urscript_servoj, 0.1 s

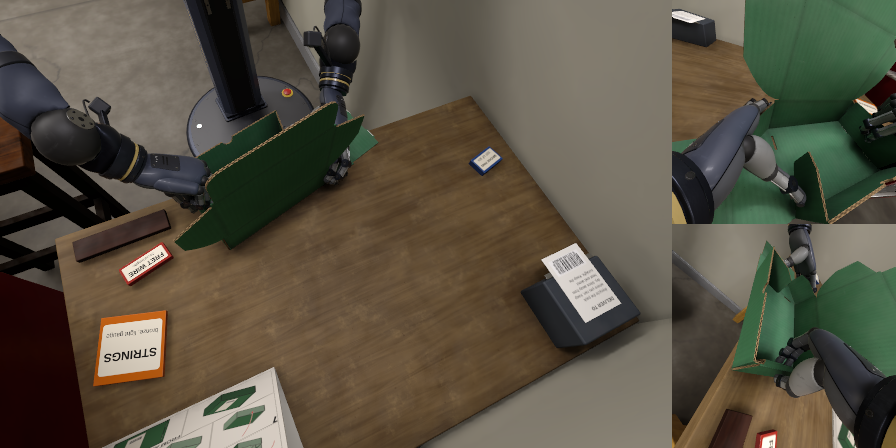R joints 65 44 -96 64 126 -36 -92, 604 -259 49, 25 -4 -97, 17 99 0, 13, tips 14 33 124, 23 61 124, 6 62 124, -10 43 56, -22 42 51. L joints 20 7 -36 70 36 -23 45, 588 -45 36, 11 -80 -59, -99 -14 1, 96, tips 12 23 115, 20 -122 112, 4 -124 111, -13 -123 111, -29 -119 90. Torso joints 803. Base. Camera 957 -207 631, -32 23 -92, 48 87 5
servoj([1.1289, 0.7701, -1.6773, 1.1120, 2.2002, -0.6363, -1.6096]) # right
rq_move(221) # right
set_thumb([0.014, 0.033, 0.124]) # right
set_index([0.023, 0.061, 0.124]) # right
set_middle([0.006, 0.062, 0.124]) # right
set_ring([-0.010, 0.043, 0.056]) # right
set_little([-0.022, 0.042, 0.051]) # right
servoj([0.3457, 0.1279, -0.6317, 1.2231, 0.6314, -0.3945, 0.7861]) # left
rq_move(0) # left
set_thumb([0.012, 0.023, 0.115]) # left
set_index([0.020, -0.122, 0.112]) # left
set_middle([0.004, -0.124, 0.111]) # left
set_ring([-0.013, -0.123, 0.111]) # left
set_little([-0.029, -0.119, 0.090]) # left
set_torso([0.803])
set_base([0.000, 0.000, 0.0000])

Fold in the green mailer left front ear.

servoj([1.1256, 0.7669, -1.6777, 1.1115, 2.2025, -0.6355, -1.6078]) # right
rq_move(255) # right
set_thumb([0.020, 0.043, 0.122]) # right
set_middle([0.006, 0.061, 0.123]) # right
servoj([0.3410, 0.1165, -0.6235, 1.2201, 0.6134, -0.3936, 0.7921]) # left
set_thumb([0.015, 0.017, 0.119]) # left
set_index([0.021, -0.117, 0.115]) # left
set_middle([0.004, -0.122, 0.113]) # left
set_ring([-0.013, -0.122, 0.112]) # left
set_little([-0.028, -0.118, 0.091]) # left
set_base([0.000, 0.000, 0.0004])
